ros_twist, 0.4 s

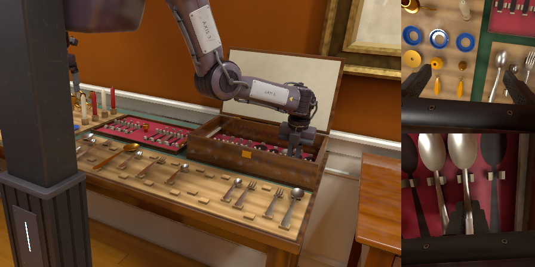R 478 -476 43, 12 0 -99, -1 -100 0, 11. L 295 361 206, 14 5 -99, 3 -100 -5, 110. Base. Camera -560 -612 495, 85 40 -36, 44 -90 5

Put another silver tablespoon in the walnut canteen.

right_twist: {linear: {x: -0.001, y: 0.001, z: -0.034}, angular: {x: 0.00, y: 0.01, z: 0.00}}
right_gripper: {position: 0.027}
left_twist: {linear: {x: 0.000, y: 0.000, z: 0.000}, angular: {x: 0.00, y: 0.00, z: 0.00}}
left_gripper: {position: 0.110}
cmd_vel: {linear: {x: 0.000, y: 0.000}, angular: {z: 0.000}}
